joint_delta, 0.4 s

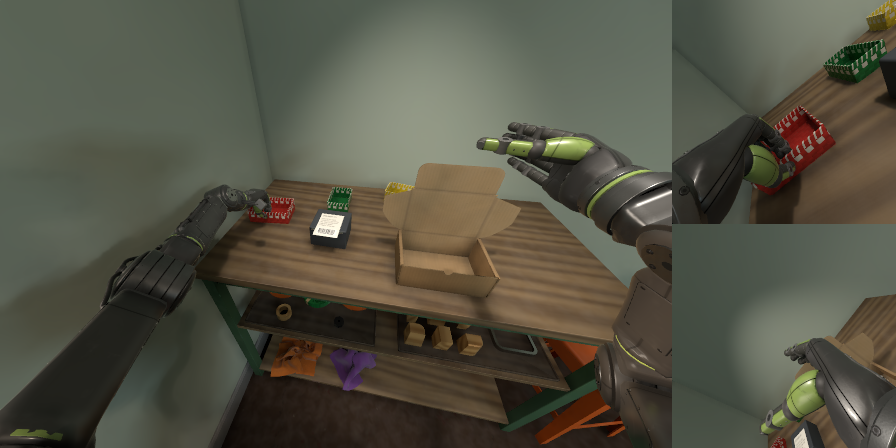R joints 46 43 3 143 36 -89 124, 448 -244 414, 75 66 4, 66 -75 -4, 96, tips 15 -12 123, 21 106 124, 4 106 125, -13 107 122, -28 104 102. L joints 73 16 -40 22 65 -37 -27, 788 254 48, 32 -9 -94, -91 24 -33, 8, tips 15 -34 124, 21 -54 126, 4 -60 125, -12 -57 122, -28 -59 109. Torso joints 350. Base. Head 0 37. Camera 110 -1 513, 79 0 -61, 0 -100 0

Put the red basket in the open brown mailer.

L501503498508496495508495t500500500i500501500m500508500r500506500l500505500
